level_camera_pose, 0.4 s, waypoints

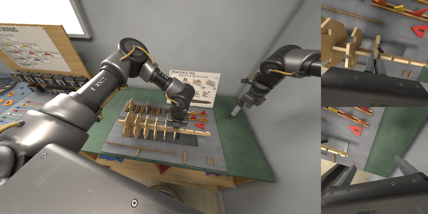R 447 444 386, 0 100 0, 91 0 42, 110. L 92 567 355, 2 99 16, 99 0 -15, 6. Base. Camera 729, 0 74 68, 100 0 0
R612611346500600500591500542110 L523642339502599516599500485006 B500500500

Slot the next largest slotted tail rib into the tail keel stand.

R612611347 L523643339502599516599500485026
